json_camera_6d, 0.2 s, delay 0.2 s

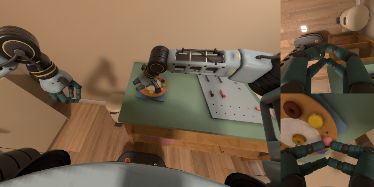R 15 -48 522, -21 29 93, -84 43 -33, 8, tips 19 -12 109, 19 12 109, -19 6 108, -19 -6 108. L -285 18 400, 1 60 80, 28 -77 58, 0, tips 18 5 130, 19 -8 130, -19 -7 130, -19 6 130. Base. Camera 456, 0 -60 -80
{"right": {"position": [0.015, -0.048, 0.522], "rotation": [0.494, 0.856, -0.154, -0.843, 0.428, -0.327], "gripper": 0.008, "thumb": [0.019, -0.012, 0.109], "index": [0.019, 0.012, 0.109], "middle": [-0.019, 0.006, 0.108], "ring": [-0.019, -0.006, 0.108]}, "left": {"position": [-0.285, 0.018, 0.400], "rotation": [-0.961, -0.214, 0.175, 0.277, -0.769, 0.577], "gripper": 0.000, "thumb": [0.018, 0.005, 0.130], "index": [0.019, -0.008, 0.130], "middle": [-0.019, -0.007, 0.130], "ring": [-0.019, 0.006, 0.130]}, "base": [0.000, 0.000, 0.000]}

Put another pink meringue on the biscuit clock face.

{"right": {"position": [0.016, -0.043, 0.530], "rotation": [0.494, 0.855, -0.155, -0.843, 0.428, -0.327], "gripper": 0.000, "thumb": [0.019, -0.009, 0.108], "index": [0.019, 0.006, 0.105], "middle": [-0.019, 0.004, 0.106], "ring": [-0.019, -0.003, 0.106]}, "left": {"position": [-0.285, 0.018, 0.400], "rotation": [-0.961, -0.215, 0.174, 0.277, -0.769, 0.577], "gripper": 0.000, "thumb": [0.019, 0.004, 0.129], "index": [0.019, -0.005, 0.129], "middle": [-0.019, -0.004, 0.129], "ring": [-0.019, 0.002, 0.129]}, "base": [0.000, 0.000, -0.001]}
